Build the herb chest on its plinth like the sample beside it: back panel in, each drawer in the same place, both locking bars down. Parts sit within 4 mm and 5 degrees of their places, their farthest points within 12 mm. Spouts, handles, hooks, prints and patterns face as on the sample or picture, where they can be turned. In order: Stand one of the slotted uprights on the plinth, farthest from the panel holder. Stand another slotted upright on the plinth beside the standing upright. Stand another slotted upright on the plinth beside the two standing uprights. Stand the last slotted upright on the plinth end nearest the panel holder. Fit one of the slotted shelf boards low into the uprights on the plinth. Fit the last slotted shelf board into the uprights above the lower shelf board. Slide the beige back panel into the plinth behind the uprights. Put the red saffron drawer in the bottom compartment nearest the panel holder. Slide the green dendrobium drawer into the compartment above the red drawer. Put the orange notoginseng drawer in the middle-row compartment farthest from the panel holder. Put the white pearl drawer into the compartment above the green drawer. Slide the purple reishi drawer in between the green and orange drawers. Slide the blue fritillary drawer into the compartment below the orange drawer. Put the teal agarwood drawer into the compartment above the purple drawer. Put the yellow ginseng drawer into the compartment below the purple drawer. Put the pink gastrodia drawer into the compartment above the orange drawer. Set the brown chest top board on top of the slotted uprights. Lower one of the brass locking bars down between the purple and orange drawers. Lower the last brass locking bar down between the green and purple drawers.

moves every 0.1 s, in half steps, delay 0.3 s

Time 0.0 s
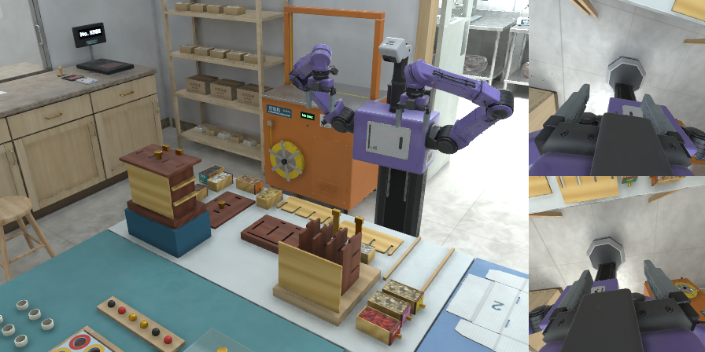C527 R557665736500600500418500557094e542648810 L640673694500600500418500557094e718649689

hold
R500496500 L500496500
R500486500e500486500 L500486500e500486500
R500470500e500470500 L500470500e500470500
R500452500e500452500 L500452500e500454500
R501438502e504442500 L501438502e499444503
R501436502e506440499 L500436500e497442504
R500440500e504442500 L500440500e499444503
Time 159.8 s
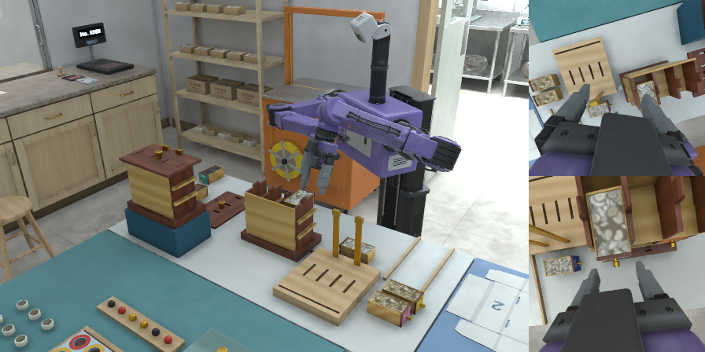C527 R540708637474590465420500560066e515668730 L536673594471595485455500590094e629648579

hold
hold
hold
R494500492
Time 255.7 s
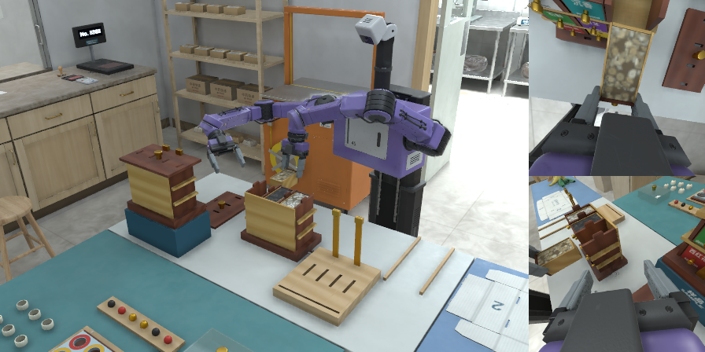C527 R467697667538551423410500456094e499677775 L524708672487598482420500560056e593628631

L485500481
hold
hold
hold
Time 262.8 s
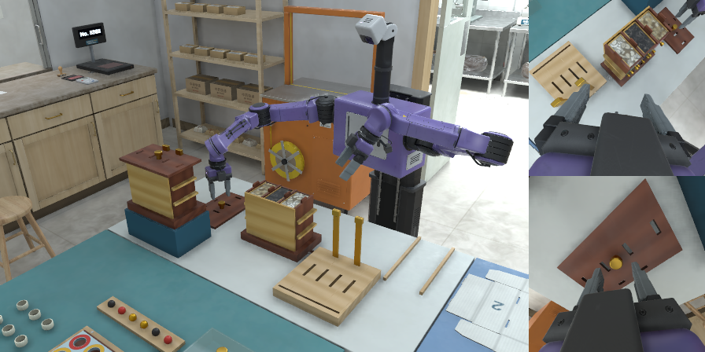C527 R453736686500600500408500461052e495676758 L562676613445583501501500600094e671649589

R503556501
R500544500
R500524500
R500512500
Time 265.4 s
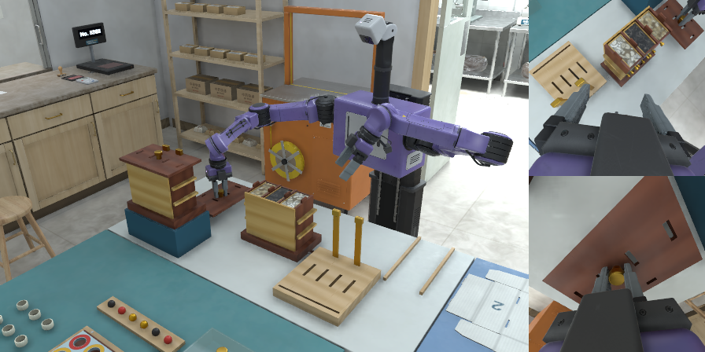C527 R454734685500600500407500464027e495676759 L562676613445583501501500600094e671649589

R560382464500548500500
R566384457500548500500 L502498499
R570394452500550500500
R573404446500550500500
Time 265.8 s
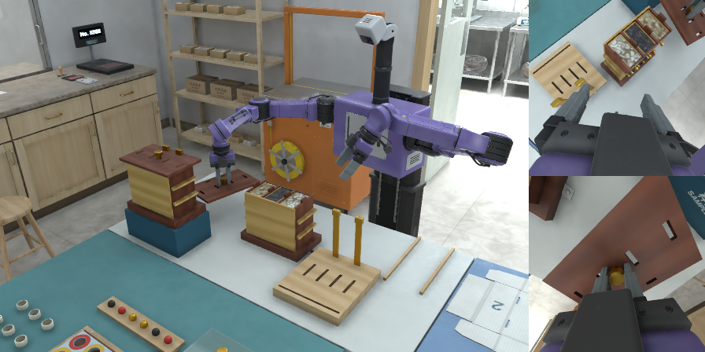C527 R459718682500600500401500488027e494669758 L562677613445583501501500600094e671649589

R576418438499550498500e504448455
R578432430499548498500e505452445
R580448424499548498500e508456437
R582460419500548500500e511454431
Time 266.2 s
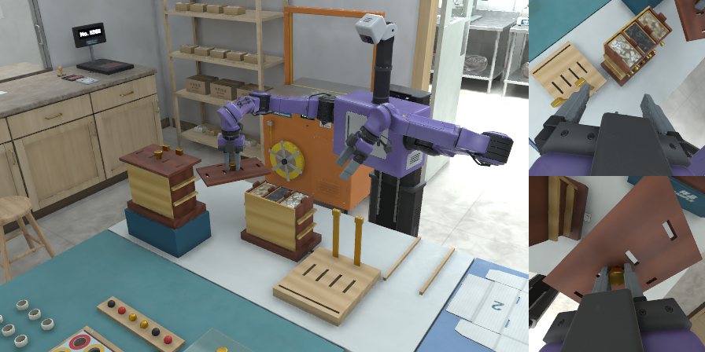C527 R470700675500600500401500517027e494659754 L562676613445583501501500600094e671649589

R581472417500548500500e515458429
R579482414500548500500e519462427
R573492415498550501500e520470426
R570502414498550501500e524474424
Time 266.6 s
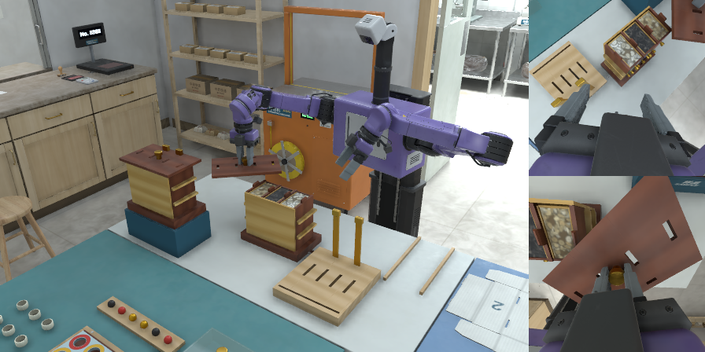C527 R483690663500600500410500544027e495651744 L562676613445583501501500600094e671649589

R567510416498550501500e526480424
R565514417500548500500e531484421
R564518419500548500500e533488424
R560518424500546500500
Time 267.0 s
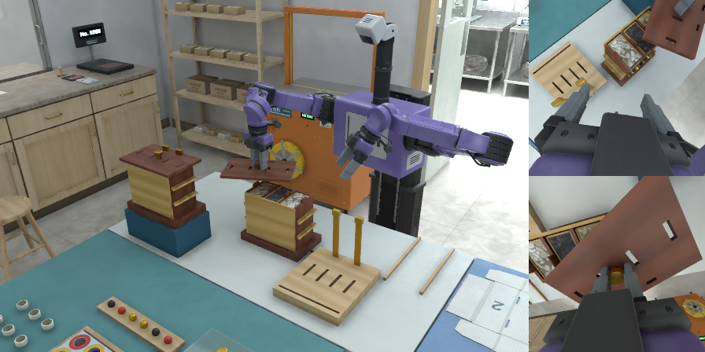C527 R496688648500600500427500568027e499646731 L562676613445583501501500600094e671649589

R550516436498538501500
R537512454498530501500
R520506474
hold
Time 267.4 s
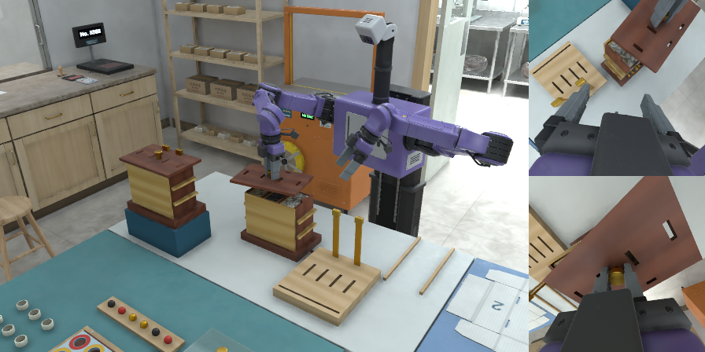C527 R507692634500600501449500586027e504643718 L562676613445583501501500600094e671649589

hold
R501498502
hold
hold
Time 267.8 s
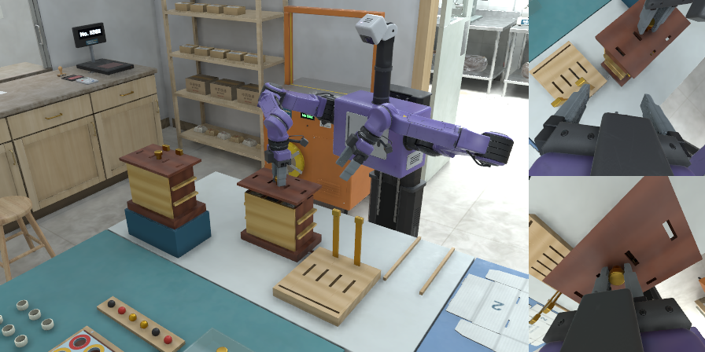C527 R512693628500600500461500592027e508642712 L562676613445583501501500600094e671649589

hold
hold
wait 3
R501496502
hold
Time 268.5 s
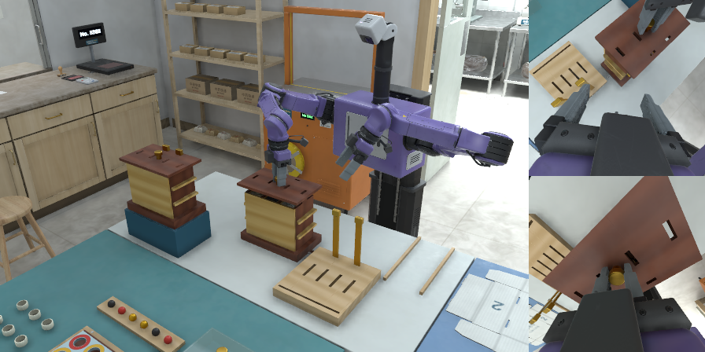C527 R512693628500600500461500592027e508642712 L562676613445583501501500600094e671649589

hold
R502500499499502498500
R501504497501504497500
R501510497
R502514499
R500518500
R501518502e494516501
R501514502e494516501
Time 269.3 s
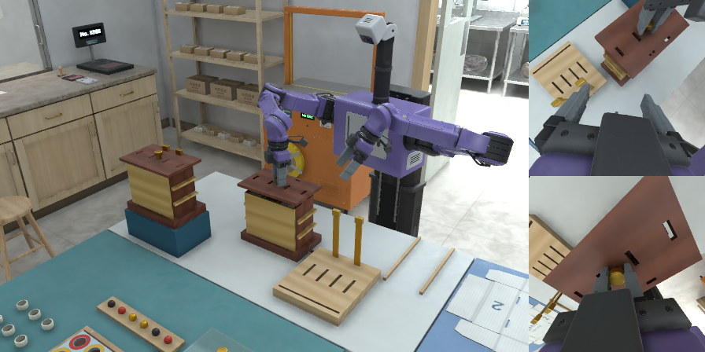C527 R512694628501600500462500593027e508642711 L562676613445583501501500600094e671649589

Re496510502
hold
hold
hold
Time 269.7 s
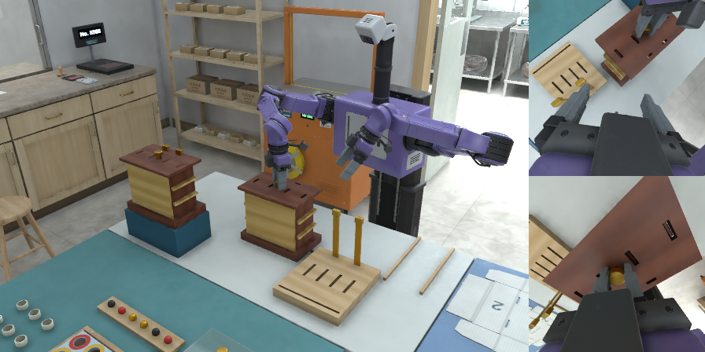C527 R512697628501600500462500593027e507644711 L562676613445583501501500600094e671649589

R500506500
R500514500
R501522502
R501528502499498498500
R501530502
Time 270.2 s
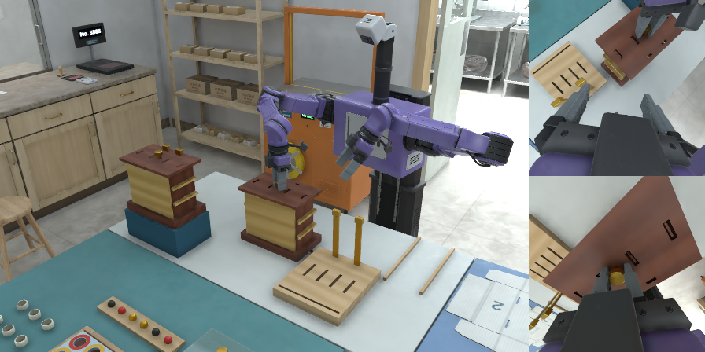C527 R512698628501600500462500593027e507645711 L562676613445583501501500600094e671649589

R501536502
hold
hold
R498522501
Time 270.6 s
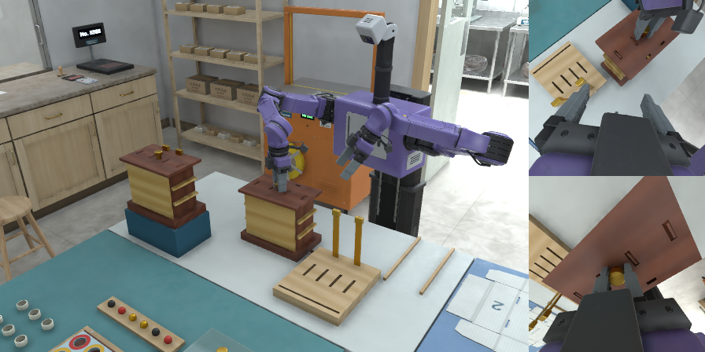C527 R512699628501600499462501593027e506645712 L562676613445583501501500600094e671649589

R498514501
R498506501
R498498501
R498496501
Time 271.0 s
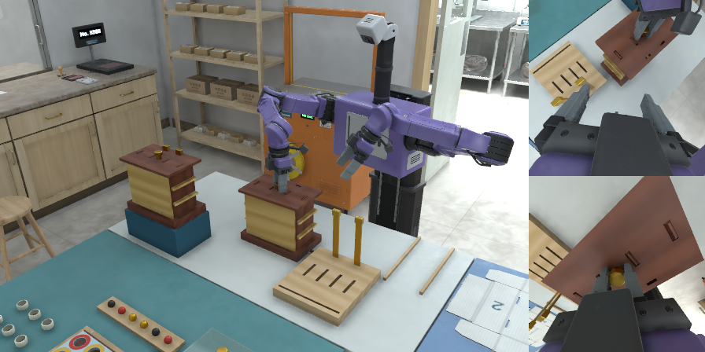C527 R512700628501600499462501592027e506646712 L562676613444583501501500600094e671649589

hold
hold
hold
R500508500
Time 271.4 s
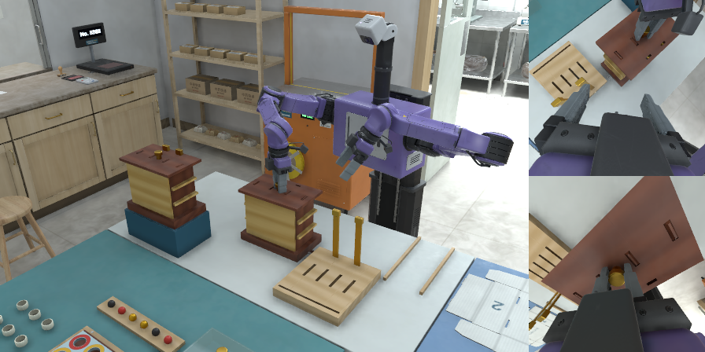C527 R512700628501600500461501592027e507645712 L562676613445583501501500600094e671649589

R500518500e495516498
R500530500
R500540500
R500542500
R500540500
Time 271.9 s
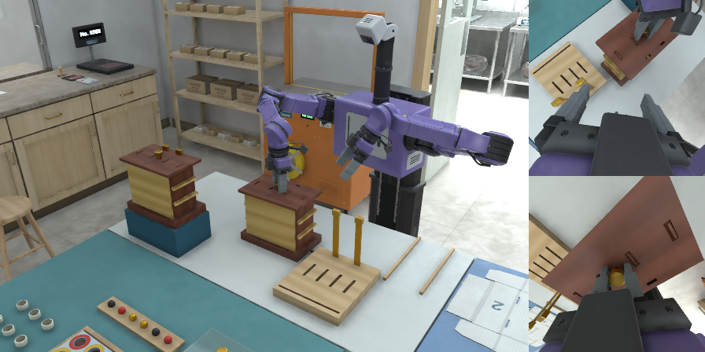C527 R512700628501600499461501592027e506645712 L562676613445583501501500600094e671649589

R500528500
R498518501
R498506501
R500498500
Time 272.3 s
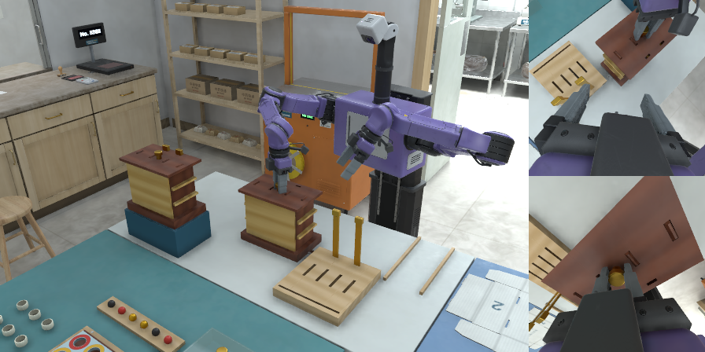C527 R512700628500600500461500592027e506646711 L563676613444583501501500600094e671649589

R500496500
hold
hold
hold
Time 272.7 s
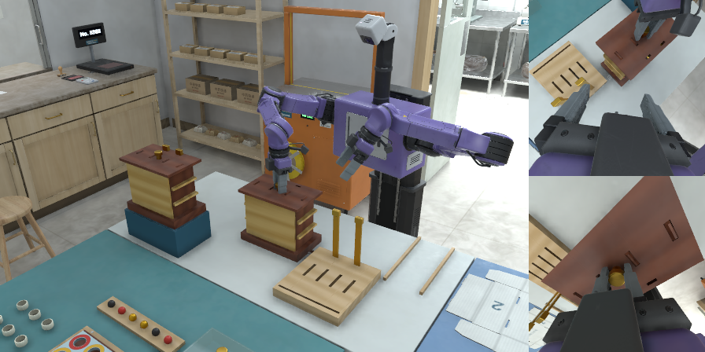C527 R512700628500600500461500592027e507645712 L562676613445583501501500600094e671649589

R500496500499500498510 L506506486501504506500
R500494500499500498504 L513512468504508512500
R500480500 L523524441508514523500
R502464499e504488500 L533532420509518531500
R504438498e511476499 L536538405509518538500
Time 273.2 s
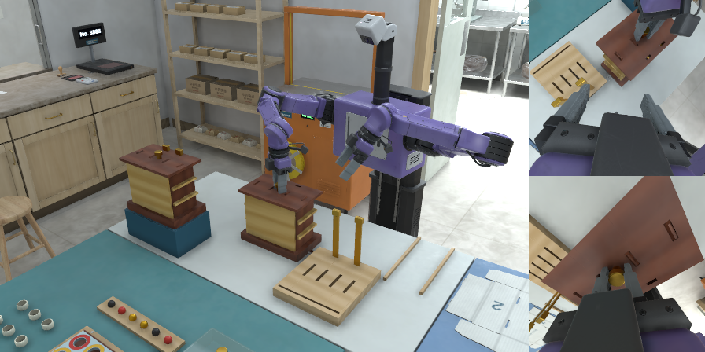C527 R512700628501600500461500592028e507645711 L562676613444583501501500600094e671650589

R510422493498496501515e517470493 L539540401509518543500
R535432473495486507500e527472479 L541546397509518543500
R562454450491476514500e537480463 L545552396508520541500
R586484431489468517500e543492448 L547558395509522538500
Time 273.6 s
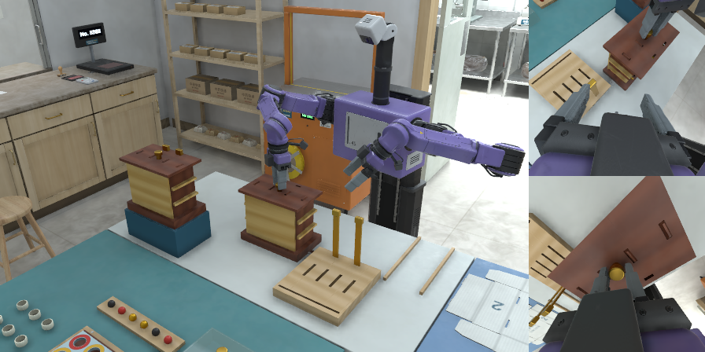C527 R512695628501600500462501592031e507643712 L566681601432573511511495599094e685661593

R595498419485464519500e547498439 L547564395509522534500
R598508415485464519500e551506437 L543570396508520532500
R597512413485462519500e557512436 L538572399505520531500
R594514413485464519500e563516435 L532578405503516532500
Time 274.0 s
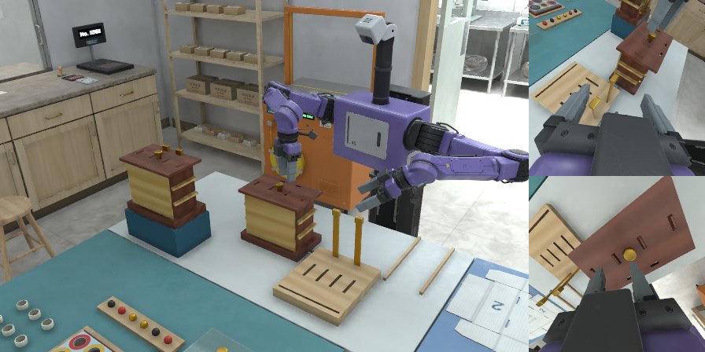C527 R520685621496600495451502587046e513639706 L573689584419554523524494597094e696669600

R593516411486466516500e570520434 L525578410500510531500
R593516411487472514500e577522435 L518570425500504527500
R589514415489476513500e585524438 L512554444498500522500
R574510430489482510500 L504532469498498514500
